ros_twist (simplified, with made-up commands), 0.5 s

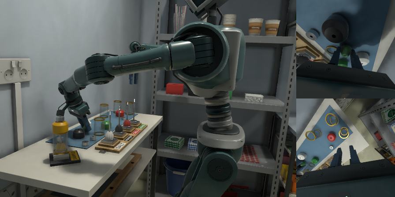R 474 -367 207, -1 0 -100, -49 -87 0, 24. L 540 52 34, -20 -36 -91, 87 -49 0, 31. Base. Camera -21 978 369, 28 -94 -18, -96 -29 5

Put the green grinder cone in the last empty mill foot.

right_twist: {linear: {x: 0.000, y: 0.000, z: 0.000}, angular: {x: 0.00, y: 0.00, z: 0.00}}
right_gripper: {position: 0.024}
left_twist: {linear: {x: -0.018, y: -0.021, z: 0.150}, angular: {x: -0.01, y: 0.00, z: -0.03}}
left_gripper: {position: 0.000}
cmd_vel: {linear: {x: 0.000, y: 0.000}, angular: {z: 0.000}}
